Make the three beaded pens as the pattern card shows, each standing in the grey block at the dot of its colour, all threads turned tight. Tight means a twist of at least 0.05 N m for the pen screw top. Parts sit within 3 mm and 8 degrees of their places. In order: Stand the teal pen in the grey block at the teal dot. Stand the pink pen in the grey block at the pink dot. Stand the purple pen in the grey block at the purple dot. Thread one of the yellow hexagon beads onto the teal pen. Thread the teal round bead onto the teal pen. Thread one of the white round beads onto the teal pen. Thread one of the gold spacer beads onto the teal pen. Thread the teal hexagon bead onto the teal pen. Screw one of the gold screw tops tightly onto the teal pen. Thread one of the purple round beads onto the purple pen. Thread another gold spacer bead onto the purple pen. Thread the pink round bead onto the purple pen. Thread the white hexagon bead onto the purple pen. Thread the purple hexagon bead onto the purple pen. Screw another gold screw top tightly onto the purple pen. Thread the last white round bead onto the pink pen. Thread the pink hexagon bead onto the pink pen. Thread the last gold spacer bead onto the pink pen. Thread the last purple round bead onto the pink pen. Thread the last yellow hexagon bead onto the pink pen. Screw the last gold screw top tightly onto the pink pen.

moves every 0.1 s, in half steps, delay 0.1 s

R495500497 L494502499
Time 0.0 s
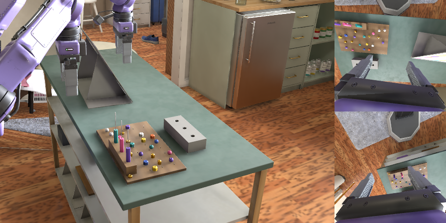C527 R439606487498600498464501593094e412581410 L465615577500600501466499594094e375550592

R493490497 L496492501
R493480497e522470523 L496484501e550528499
R493466497e521454521 L494468501e549510501
R493448497e522438523 L494450499e548494499
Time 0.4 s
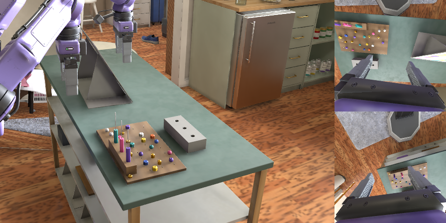C527 R439604487498600498464501593094e412581410 L465613577500600501466499594094e376550592

R493434497e520426523 L494436499e548486499
R493430497e520424525 L494434499e548484497
R495434497e522426523 L494438499e548484499
R495440497e522430523 L492446501e548484499
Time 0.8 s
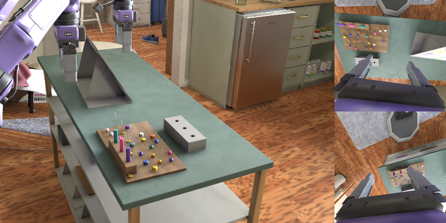C527 R439594487498600498464501593094e412572410 L465603577500600500466500594094e375542592

R495444497e522432523 L492450501e550486499
R495446495e522432523 L492452501e550488499
R493444495e522432523 L492452499e550488499
R493444495e523432523 L490450497e552488499
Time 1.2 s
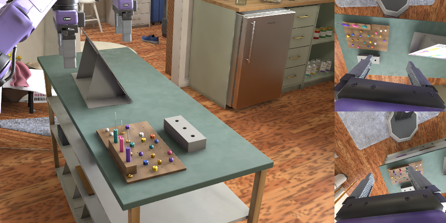C527 R439586487498600498464501593094e411563410 L465595577500600500466500594094e375533592

R493444497e523432523 L490452497500500502500e552488499
R493448497e525434523 L490456499e553488501
R493460497e525442521 L490470499e555494500
R495476497 L490486499
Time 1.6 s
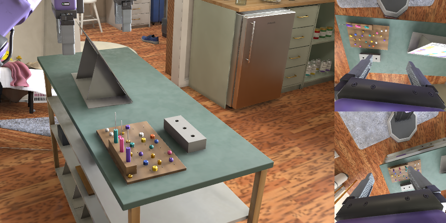C527 R439577487498600498464501593094e411555410 L465586577500600501466500594094e375524592

hold
hold
L488506498
hold
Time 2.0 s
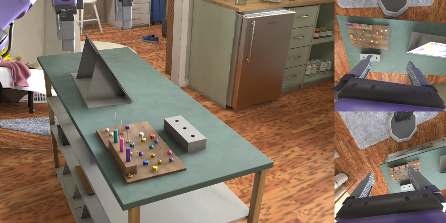C527 R440576487498600498464501593094e412551409 L465584577500600501466500594094e375520592

hold
B500500502
R493496495 B502500511
B504500527
R496496501 L490508503 B506500544
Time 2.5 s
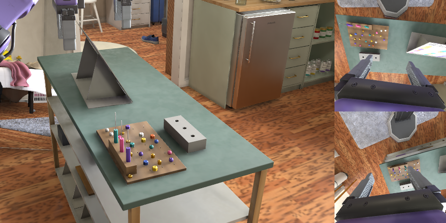C527 R441576489498600499461501592094e416551412 L463584581500600501463499593094e373520594

B508500557
R495496505 L489508508 B510501566
B511501569
B510501565
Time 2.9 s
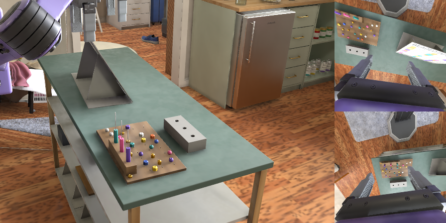C527 R447575509498600498447501585094e432551425 L455585602500600501448499586094e365520599

L487504494 B509501555
B506501542
B504501525
L491506491
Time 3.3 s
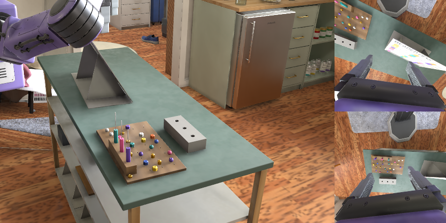C527 R450575527499600497435501576094e449551443 L444584621500600500436500577094e355520604

R496498488 L492506489
hold
hold
hold
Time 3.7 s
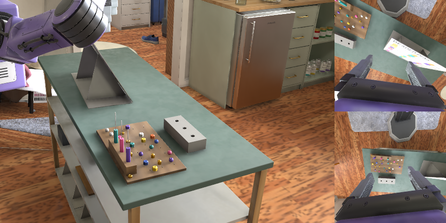C527 R451576527499600498435501576094e451551446 L444584621500600501436500577094e354520605

hold
hold
hold
hold
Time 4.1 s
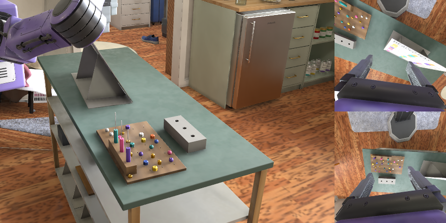C527 R450576527499600498435501576094e451551445 L444584621500600501436500577094e354520604

R509520493500502500500 B500500500
R523542493500506500500
R544574494500510500500
R559596491502514500500
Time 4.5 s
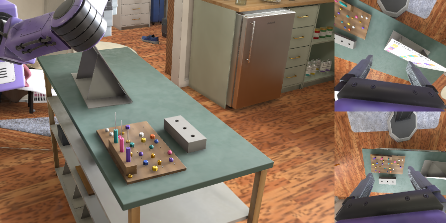C527 R454581527499600498437501577094e451555444 L444584621500600501436500577094e354520604

R569612490502516500500
R575620489502518498500
R575622489502518498500
R575624489502518498500
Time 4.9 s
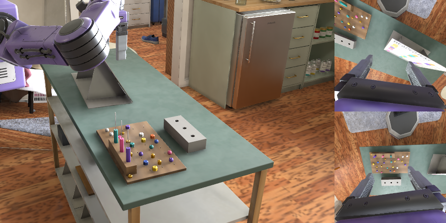C527 R464597526498600499443500582094e452563442 L444584621500600501436500577094e354520604

R576624491502518498500
R576624491502518498500
R571616490501516496500
R563604489501514496500e530498542
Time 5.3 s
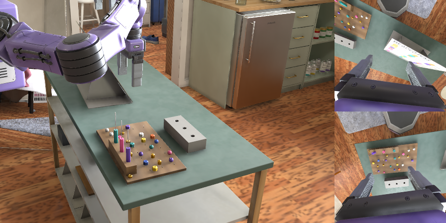C527 R477617526498600499451500587094e453570440 L444584621500600501436500577094e354520604

R549580491502512498500e530492542
R533558493502508498500e531486544
R519534493e531484546
hold
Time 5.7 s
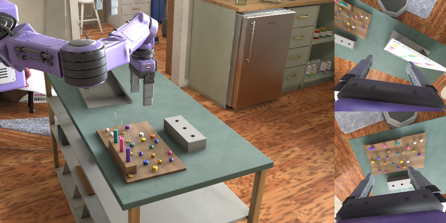C527 R485630525499600500457500590094e453573441 L444584621500600501436500577094e354520604

hold
hold
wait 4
R493500493
R493500491
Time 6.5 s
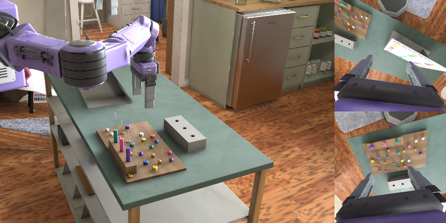C527 R486631525500600500457500590094e453573441 L444584621500600501436500577094e354520604

hold
R495500493
hold
hold
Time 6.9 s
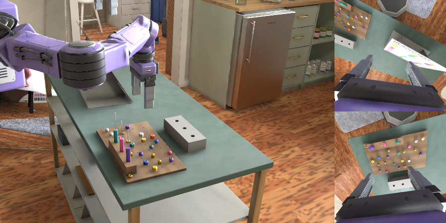C527 R485631525500600500457500590094e453574440 L444584621500600501436500577094e354520604

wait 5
R488516498500500500460
R478536501500500500460
R465562507498500500460
R455582511498500500480
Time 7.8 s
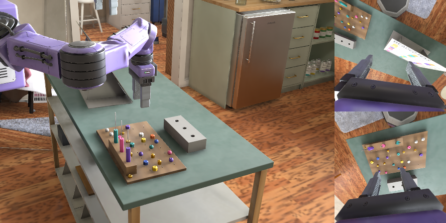C527 R483635526500600500457500590044e453574441 L444584621500600501436500577094e354520604

R447594512
R445598512
R447594512
R453584511
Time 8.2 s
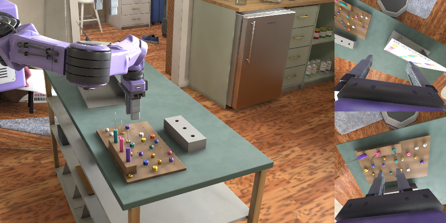C527 R476650529500600499457501590035e456574444 L444584621500600501436500577094e354520604

R463568507
R472548504
R482528499
hold
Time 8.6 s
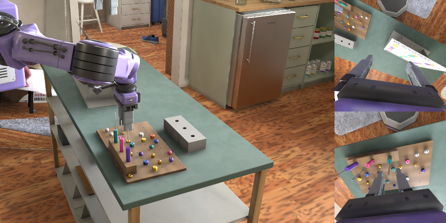C527 R471659531500600500457501590035e458574448 L444584621500600501436500577094e354520604

hold
hold
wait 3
R499502494
R499504492
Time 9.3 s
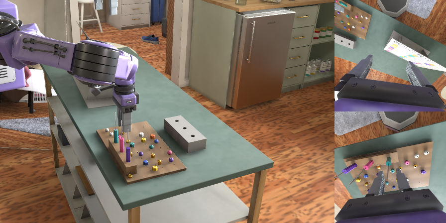C527 R471660531500600500457500590035e458575448 L444584621500600501436500577094e354520604

hold
hold
hold
R488504490
R480508485
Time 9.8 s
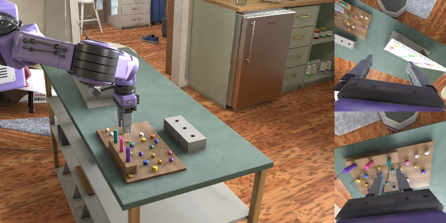C527 R471660531500600500457500590035e458575448 L444584621500600501436500577094e354520604

R467514481
R460516475
R462516477
R471512480
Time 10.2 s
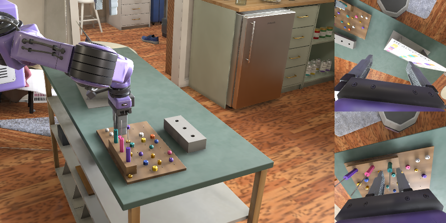C527 R466662529500600500457500590035e457576446 L444584621500600501436500577094e354520604

hold
R490506489
hold
hold
